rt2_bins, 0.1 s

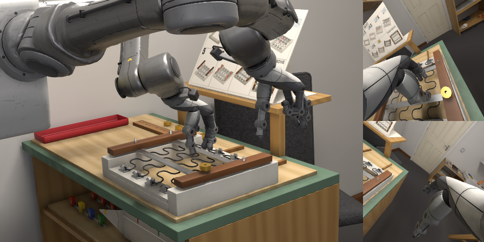R 505 -396 235, 0 0 -100, 100 -1 0, 104, tips 9 -10 133, 26 112 135, 7 113 135, -11 43 72. L 483 -147 139, 2 0 -100, -96 -28 -2, 39, tips 14 -23 134, 25 -78 136, 7 -79 135, -11 -43 71. Base. Camera -353 -1279 592, 55 79 -26, 81 -58 -5

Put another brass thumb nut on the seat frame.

0 128 128 128 128 128 128 0 128 128 128 128 128 128 128 128 128 128 128 128 136 144 127 128 128 128 161 128 128 128 128 128 128 128 128 128 128 128 128 128 128 128
